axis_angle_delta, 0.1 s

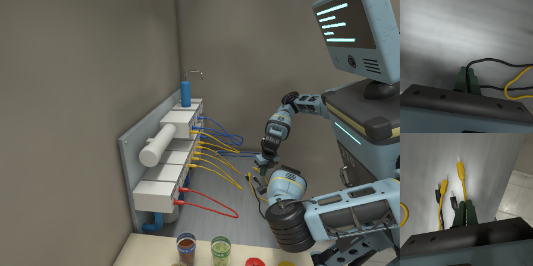R 339 -352 44, 11 -22 -97, -89 -46 0, 4. L 335 -58 17, 21 0 -98, -1 -100 0, 6. Base. Camera 496 688 693, 15 -91 -38, -99 -15 -3

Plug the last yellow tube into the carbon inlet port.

right position: 0.0 0.0 -1.2; rotation: -0.53 -0.78 0.35 0.1; gripper: 2.6
left position: 0.0 0.0 0.0; rotation: -0.12 -0.89 -0.45 0.1; gripper: 0.6
base: 0.0 0.0 0.0
